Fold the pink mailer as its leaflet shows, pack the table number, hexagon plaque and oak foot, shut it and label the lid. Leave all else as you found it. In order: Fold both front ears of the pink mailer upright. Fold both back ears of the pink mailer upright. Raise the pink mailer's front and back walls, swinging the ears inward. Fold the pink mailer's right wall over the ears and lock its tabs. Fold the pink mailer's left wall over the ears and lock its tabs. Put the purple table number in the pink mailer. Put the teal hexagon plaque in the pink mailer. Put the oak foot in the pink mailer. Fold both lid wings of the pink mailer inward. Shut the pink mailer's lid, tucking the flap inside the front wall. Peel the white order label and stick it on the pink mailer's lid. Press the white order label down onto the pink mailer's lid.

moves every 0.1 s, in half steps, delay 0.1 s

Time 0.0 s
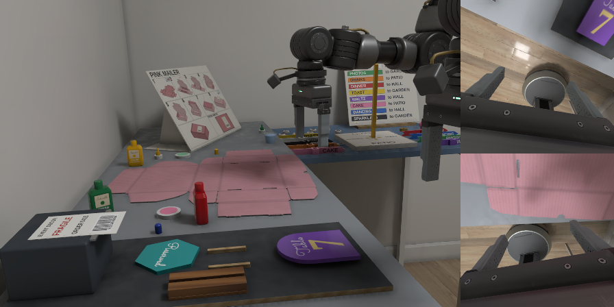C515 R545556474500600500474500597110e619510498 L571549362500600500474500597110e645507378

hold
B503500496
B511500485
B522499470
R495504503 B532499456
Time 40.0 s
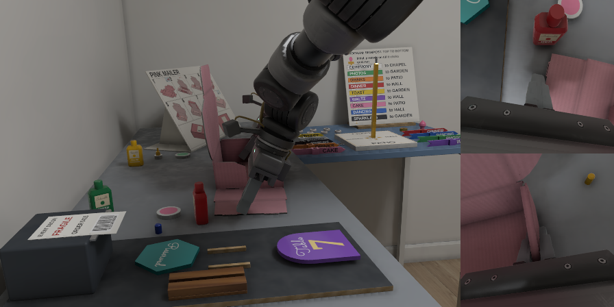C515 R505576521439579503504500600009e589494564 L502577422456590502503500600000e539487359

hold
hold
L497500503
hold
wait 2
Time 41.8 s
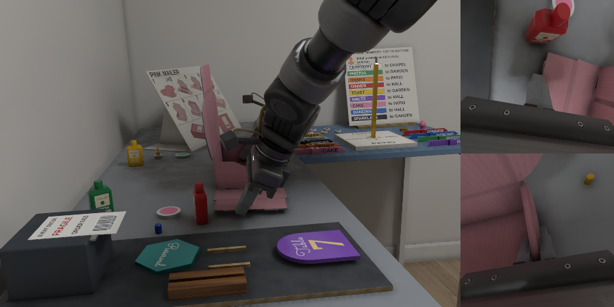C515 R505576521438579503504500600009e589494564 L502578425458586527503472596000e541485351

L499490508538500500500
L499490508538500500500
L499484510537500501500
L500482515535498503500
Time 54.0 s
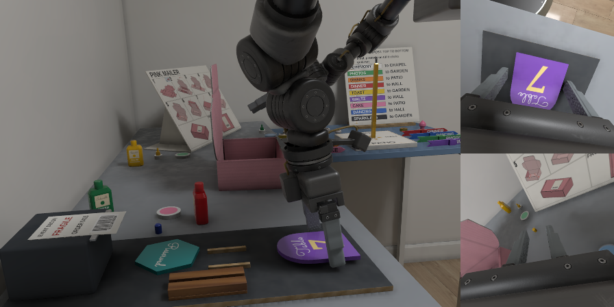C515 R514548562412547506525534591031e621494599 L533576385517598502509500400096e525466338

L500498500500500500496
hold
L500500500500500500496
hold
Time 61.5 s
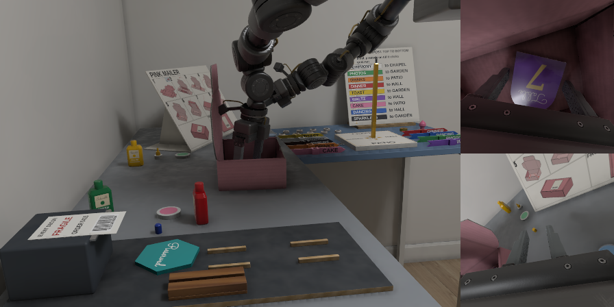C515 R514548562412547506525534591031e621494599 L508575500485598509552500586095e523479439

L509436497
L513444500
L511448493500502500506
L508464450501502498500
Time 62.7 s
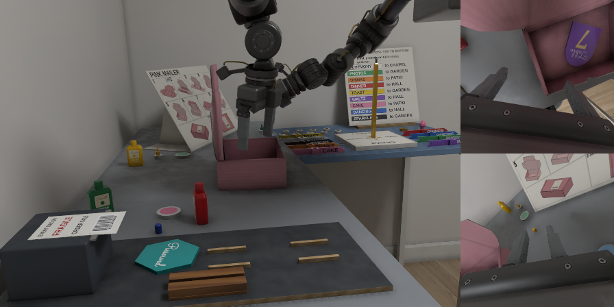C515 R514548562412547506525534591031e621494599 L512552458490598515555493583101e507466391

L485494384504502499500
L464496394504504501500
L447500401504504501500
L432502405503502503500
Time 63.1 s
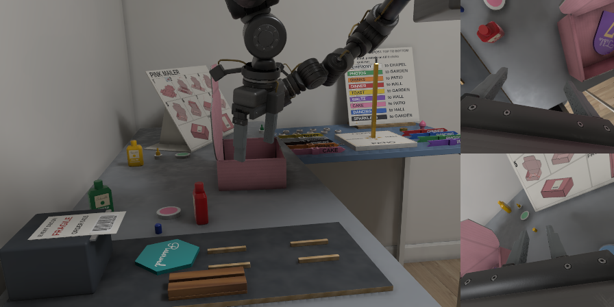C515 R514548561412547506525534591031e621494599 L509551433490598519557490582101e511464363

L426502409504502508500e537482417
L423502412503502509500
L421500412503504511500
L422502410502504513500
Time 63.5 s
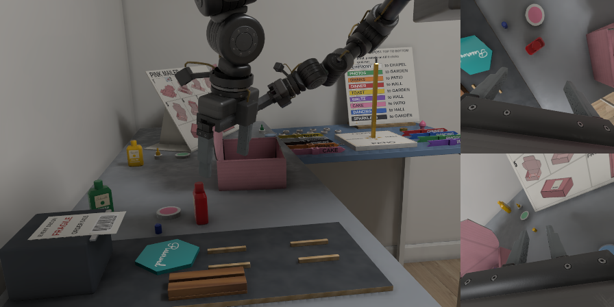C515 R514548562412547506525534591031e621494599 L496551416488597522558490581101e520461344

L422502410501504515500
L422502410499504516500
L426502416497504516500e519490474
L456500448496502511500
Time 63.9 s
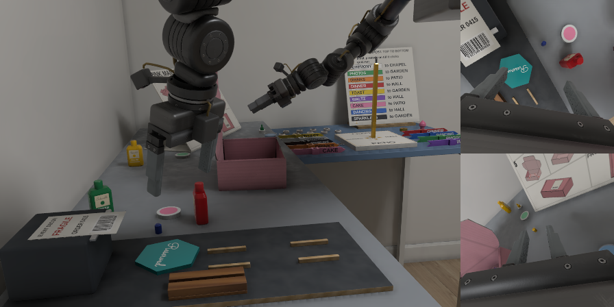C515 R514548562412547506525534591031e621494599 L477552393478595523562496578101e527460333

L483498482
hold
hold
hold
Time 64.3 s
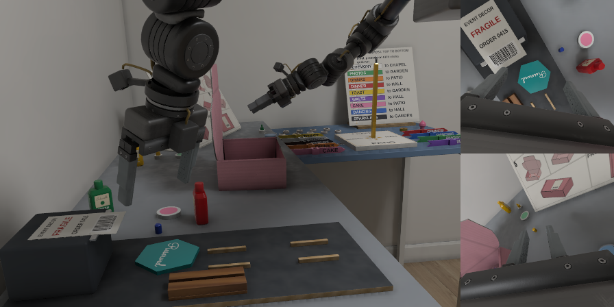C515 R514548562412547506525534591031e621494599 L471552386473594522563500578101e528459332

hold
L503542499
L503582499
L503594499500502500500
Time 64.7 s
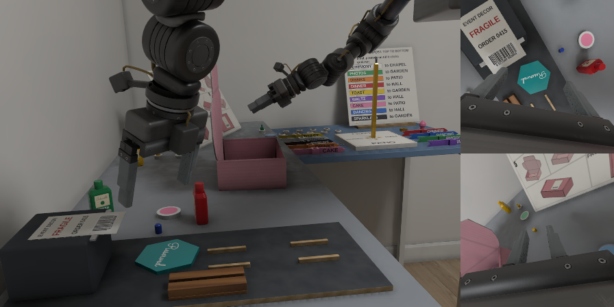C515 R514548562412547506525534591031e621494599 L471555387473594522563500578101e528461332

L501588498
L502568501500500500500
L502546501
L502526501
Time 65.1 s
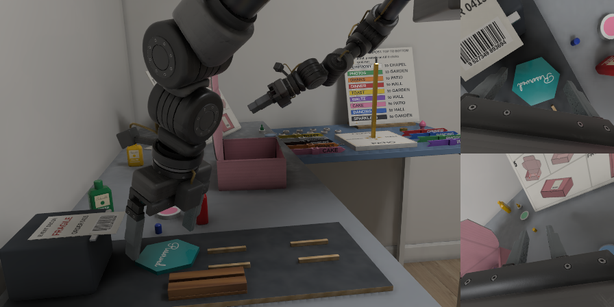C515 R514548562412547506525534591031e621494599 L471573386474594522563500577101e527471337

L502514501
L500508500
hold
hold
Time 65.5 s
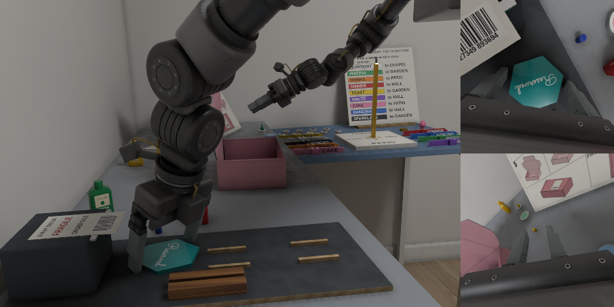C515 R514548562412547506525534591031e621494599 L471577386473594522563500577101e527474339

L500498500500500500496
hold
L501498498500500500496
L501500498500500500496
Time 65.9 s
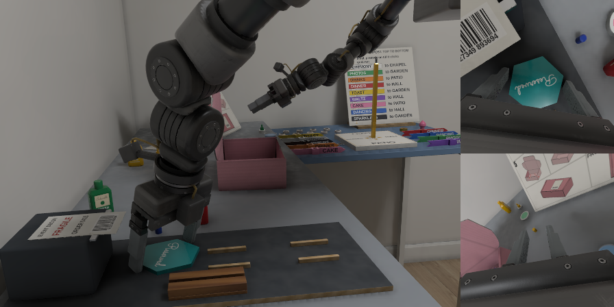C515 R514548562412547506525534591031e621494599 L471577386473594522563500577096e527474339

L500500500
L499500502500500500496
Le494496505
L500500500500500500496
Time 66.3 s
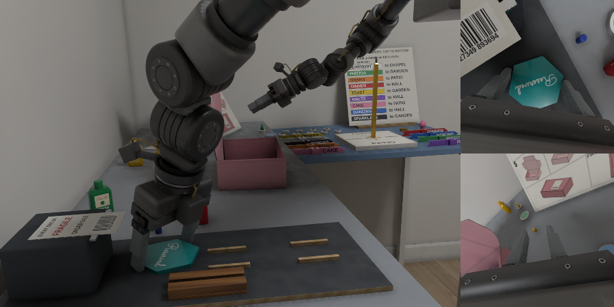C515 R514548562412547506525534591031e621494599 L471577386474594522563500577089e527474339

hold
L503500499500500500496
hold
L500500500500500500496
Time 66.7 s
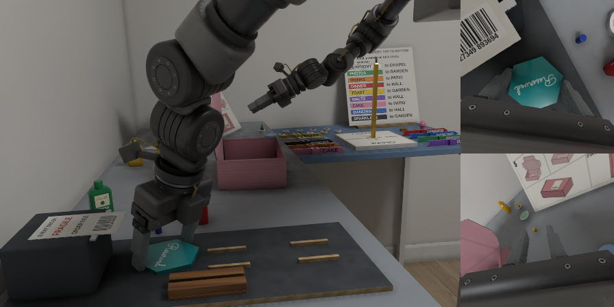C515 R514548562412547506525534591031e621494599 L471577386474594522563500577086e527473339

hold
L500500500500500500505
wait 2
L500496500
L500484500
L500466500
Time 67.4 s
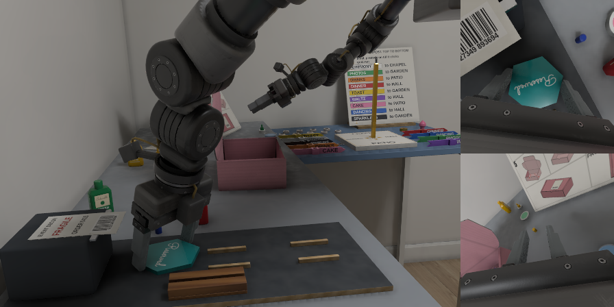C515 R514548562412547506525534591031e621494599 L471577386474594522563499577086e527473339

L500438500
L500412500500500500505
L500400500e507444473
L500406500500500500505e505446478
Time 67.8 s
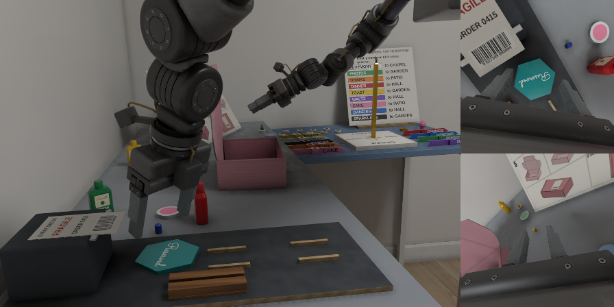C515 R514548562412547506525534591031e621494599 L471562386473594522563500577082e528466334

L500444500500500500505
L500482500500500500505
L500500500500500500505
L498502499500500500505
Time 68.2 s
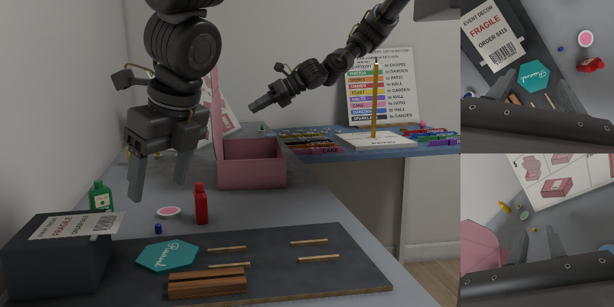C515 R514548562412547506525534591031e621494599 L472552386473594522563500577074e529459331

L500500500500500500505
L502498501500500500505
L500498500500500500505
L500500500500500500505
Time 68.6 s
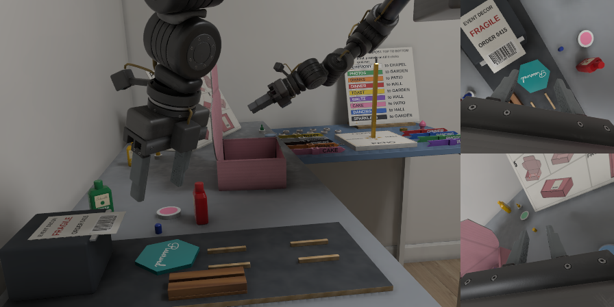C515 R514548562412547506525534591031e621494599 L471552386473594522563500577061e529459331

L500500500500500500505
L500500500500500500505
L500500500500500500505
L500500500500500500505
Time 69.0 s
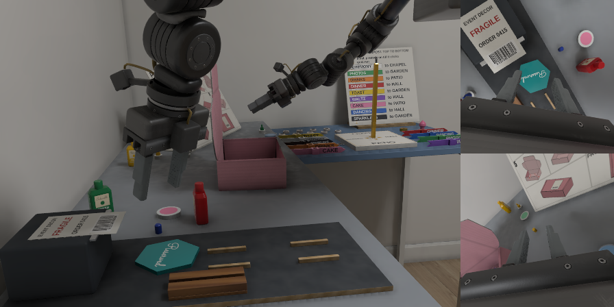C515 R514548562412547506525534591031e621494599 L471552386473594522563500577051e529459331

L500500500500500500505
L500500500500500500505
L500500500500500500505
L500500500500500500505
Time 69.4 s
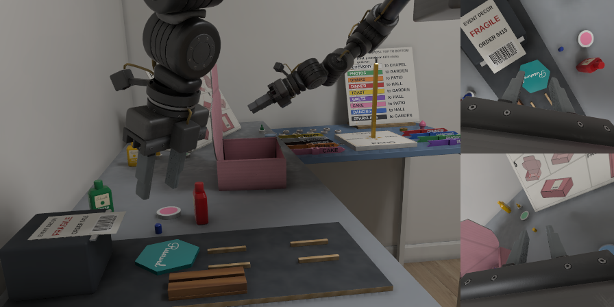C515 R514548562412547506525534591031e621494599 L471552386473594522563500577041e529459331

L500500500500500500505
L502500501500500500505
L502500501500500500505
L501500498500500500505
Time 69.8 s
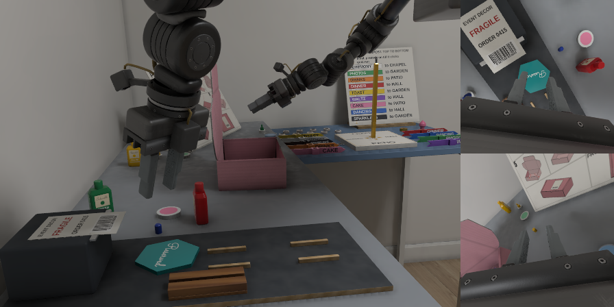C515 R514548562412547506525534591031e621494599 L471552386473594522563500577031e529459331

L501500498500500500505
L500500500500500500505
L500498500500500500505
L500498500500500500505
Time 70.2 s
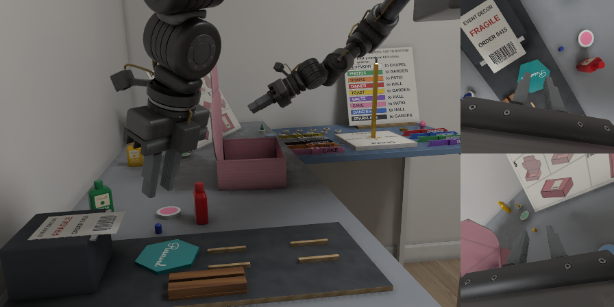C515 R514548562412547506525534591031e621494599 L471552386473594522563500577021e529459331

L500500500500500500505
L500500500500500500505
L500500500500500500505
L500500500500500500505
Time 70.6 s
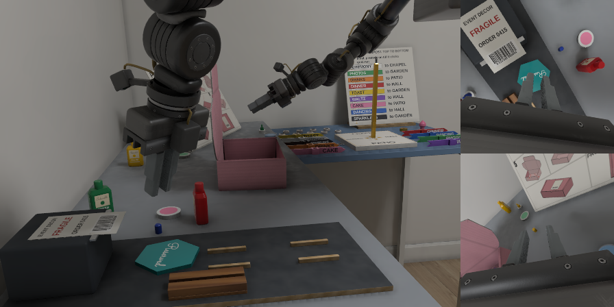C515 R514548562412547506525534591031e621494599 L471552386473594522563500577011e529459331

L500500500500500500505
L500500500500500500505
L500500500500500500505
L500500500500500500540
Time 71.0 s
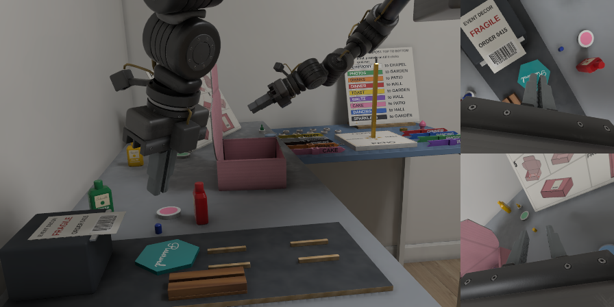C515 R514548562412547506525534591031e621494599 L471552386473594522563500577001e529459331

L500500500500500500540
L502500501500500500540
L502500501500500500540
L500498500500500500540
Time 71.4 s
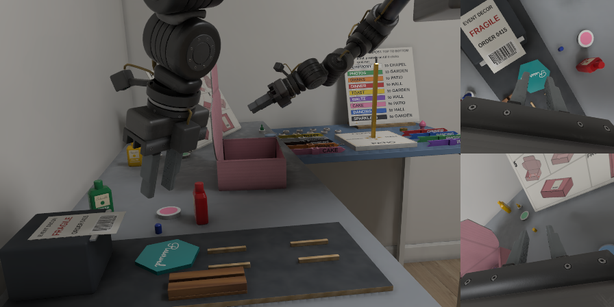C515 R514548562412547506525534591031e621494599 L471552386473594522563500577036e529459331

L500498500500500500540
L500500500500500500540
L500500500500500500530
hold
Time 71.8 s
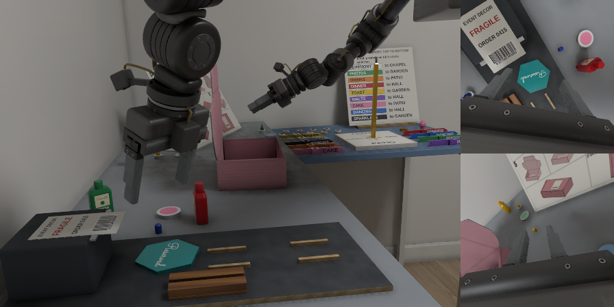C515 R514548562412547506525534591031e621494599 L471552386473594522563500577085e529459331

hold
L500506500
L500542500
L500582500498498499500
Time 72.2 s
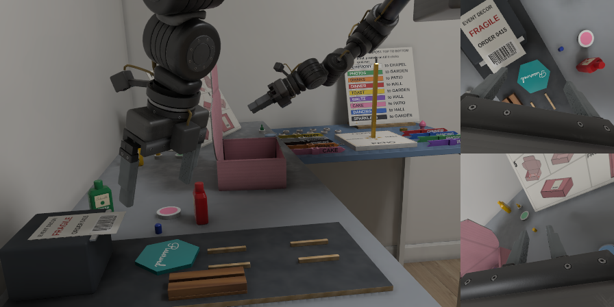C515 R514548562412547506525534591031e621494599 L471553386473594522563500577101e529459331

L500596500
L500588500
L502566501e495534522
L502546501e495522517
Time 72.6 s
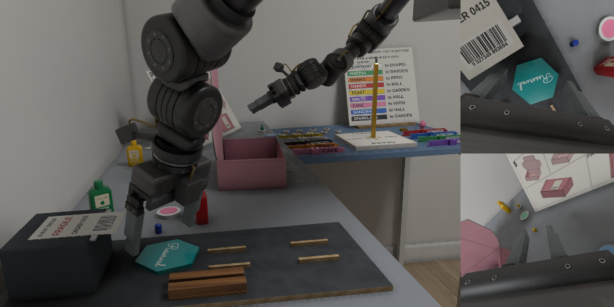C515 R514548562412547506525534591031e621494599 L471572386474594521563500578101e527469337

L500526500
L502514501
L500506500
hold
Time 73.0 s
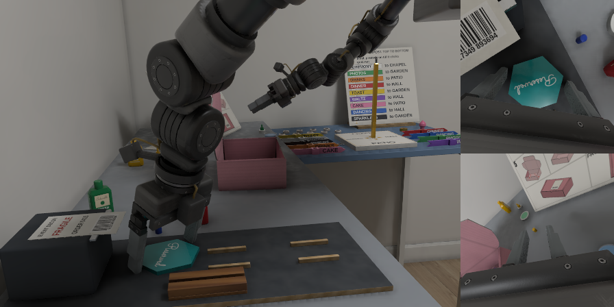C515 R514548562412547506525534591031e621494599 L471578387473594521563500578101e526473339

hold
L500502500500500500493
hold
hold
L500502500500500500493
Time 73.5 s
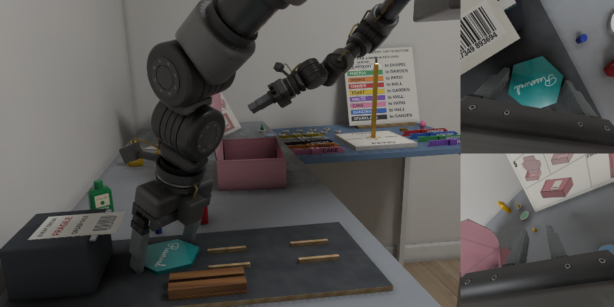C515 R514548562412547506525534591031e621494599 L471578387473594521563500578094e526473339

hold
L500502500500500500493
hold
hold
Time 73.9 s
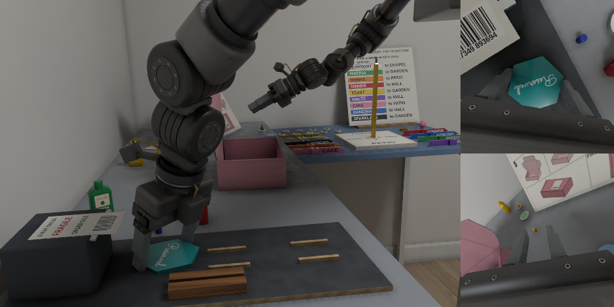C515 R514548562412547506525534591031e621494599 L471578387473594521563500578086e526473339

hold
L501502498500500500493
L501500498500500500504
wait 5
L500494500
L500484500
L499456502
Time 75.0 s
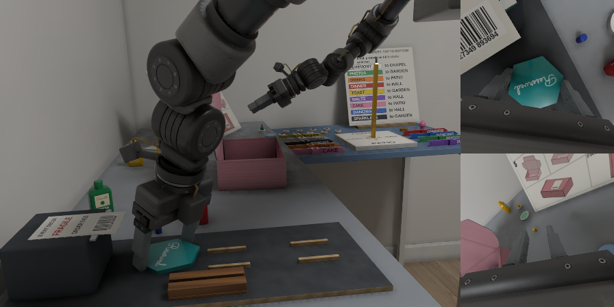C515 R514548562412547506525534591031e621494599 L472577386473594521563500578086e526473339

L499424502
L500400500
L500392500e507440473
L500416500e504452482
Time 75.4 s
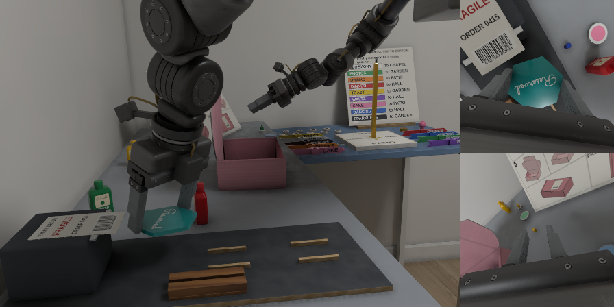C515 R514548562412547506525534591031e621494599 L471560386473594521563500578086e528465334

L500460500
hold
hold
hold
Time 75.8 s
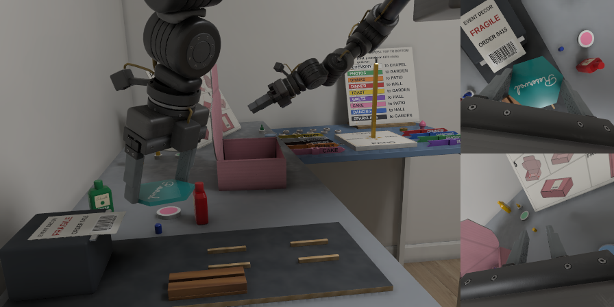C515 R514548562412547506525534591031e621494599 L471552386473594521563500578086e528459332

hold
L544498533501502498500
L586498565499502496500
L605496578499502496500
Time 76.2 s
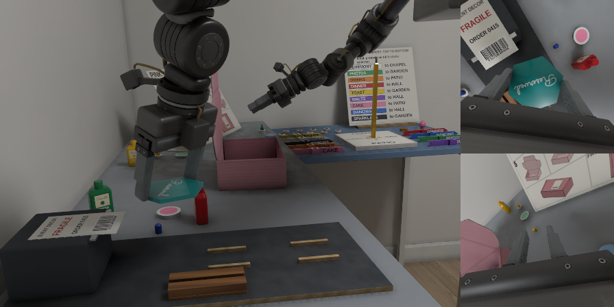C515 R514548562412547506525534591031e621494599 L475552389474594522563499578086e529459332

L605496578500504494500e486506519
L603498579e477510533
L601498578501504496500e471512545
L603498579501506496500
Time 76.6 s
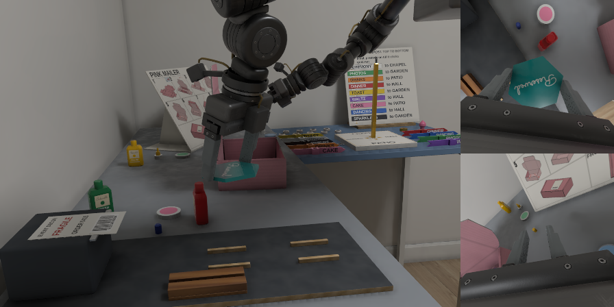C515 R514548562412547506525534591031e621494599 L500551408478595522565498576086e526461335

L597498579
L585500590499504497500
L563500604496504499500
L530502617496504499500e447508653
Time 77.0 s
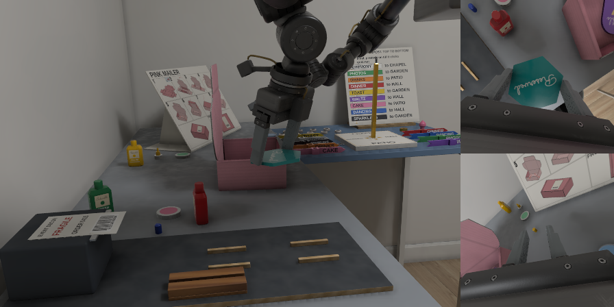C515 R514548561412547506525534591031e621494599 L519551427480595522567497574086e516466352

L502504625498504499500e463502648
L490506625497502501500e477502639
L485506625499502502500e490504631
L484504623499504502500e500506618
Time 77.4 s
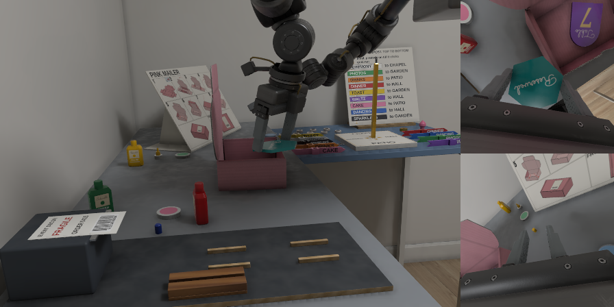C515 R514548562412547506525534591031e621494599 L520552451480596521569499573086e508467384

L483504625501504503500e508504612
L483506625e514504607
L481504624503504503500e522504603
L483504627505504506500e527506599
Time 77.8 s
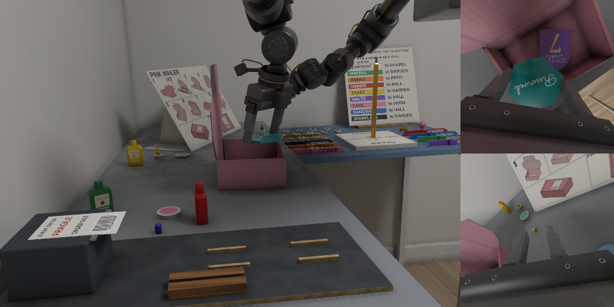C515 R514548562412547506525534591031e621494599 L515554481479596521570499571086e509468409

L484504617506504506500e530504589
L491502575
L495500523503502503500
hold
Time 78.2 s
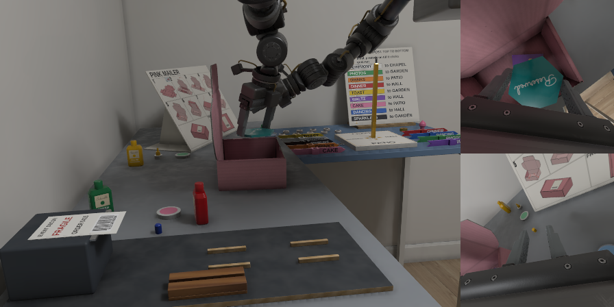C515 R514548562412547506525534591031e621494599 L513554502477594524572500569086e514469428

hold
hold
hold
hold
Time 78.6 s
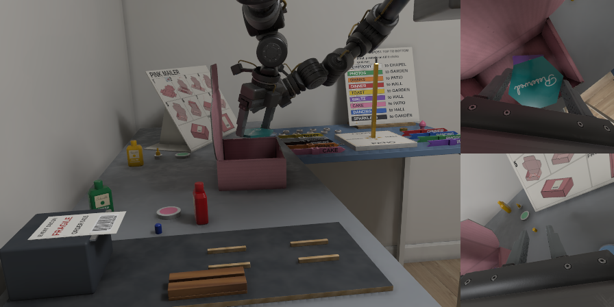C515 R514548561412547506525534591031e621494599 L512554501477594525573500569086e514469427

hold
hold
L490536499
L483570501
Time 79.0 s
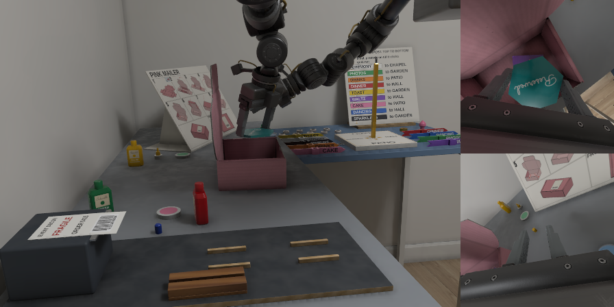C515 R514548562412547506525534591031e621494599 L512555501477594525573500569086e514469427

L487584500
L496578501
L500562500e517534507
L501540498
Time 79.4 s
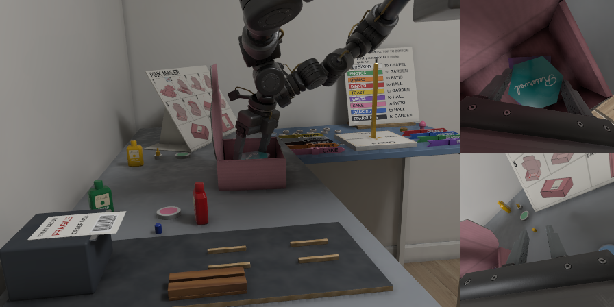C515 R514548562412547506525534591031e621494599 L510572501477594525573500569086e518480428

L501522498
L503514499500500500510
L500506500
hold
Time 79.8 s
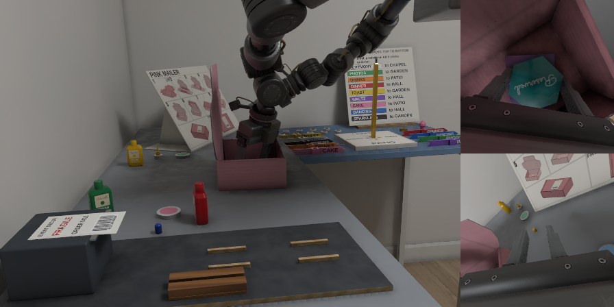C515 R514548562412547506525534591031e621494599 L510577501477594525573500569089e520483429

hold
hold
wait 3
L500456500
L502412501e475446494
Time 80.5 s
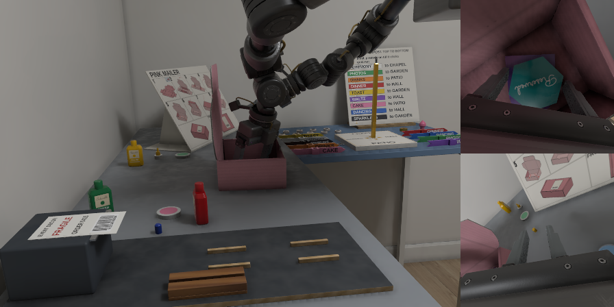C515 R514548562412547506525534591031e621494599 L510577501477594525573500569096e520483429

L511392499e474436496
L518400489497504501462e477436495
L514436444492522506500
L506472397484542512500
